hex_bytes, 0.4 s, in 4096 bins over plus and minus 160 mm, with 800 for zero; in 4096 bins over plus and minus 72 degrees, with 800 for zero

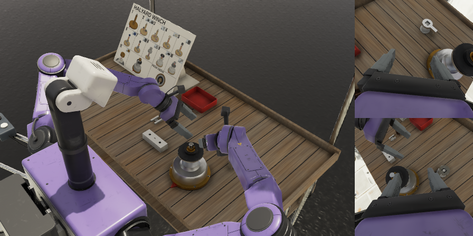R 125 893 893, -17 71 68, 97 1 23, 70. L 56 963 1044, 72 68 -12, -17 0 -99, 94. Base. Camera 1070, 1 66 75, 100 -1 0

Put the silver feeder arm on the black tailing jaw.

70EBE6A9B7187A18F941B800800800800800800000800800800
